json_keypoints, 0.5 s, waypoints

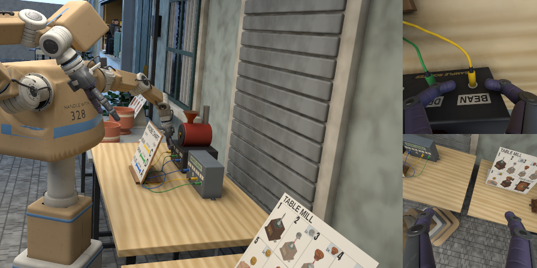R 289 -259 468, 48 35 -81, 67 -74 7, 126, tips 0 -74 146, 0 74 147. L 219 788 65, 21 10 -97, -45 90 0, 47, tips 0 33 131, 0 -31 131. Base. Camera 760 -1346 710, -17 96 -23, 98 20 9
{"right": {"points": [231.7, -301.3, 564.6, 240.0, -204.9, 462.7, 337.5, -313.3, 473.0], "thumb": [0.0, -74.4, 146.1], "index": [0.0, 73.6, 146.7]}, "left": {"points": [194.4, 775.9, 181.9, 204.5, 818.2, 65.1, 234.4, 758.0, 65.2], "thumb": [0.0, 32.5, 130.9], "index": [0.0, -31.3, 130.6]}, "base": [0.0, 0.0, 0.000]}

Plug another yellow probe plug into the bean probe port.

{"right": {"points": [231.6, -301.2, 564.6, 240.0, -204.8, 462.8, 337.4, -313.1, 473.0]}, "left": {"points": [144.5, 783.9, 248.9, 161.2, 825.2, 132.8, 190.3, 767.2, 134.6], "thumb": [0.0, 30.9, 130.1], "index": [0.0, -30.9, 130.8]}, "base": [-0.1, 0.0, 0.000]}
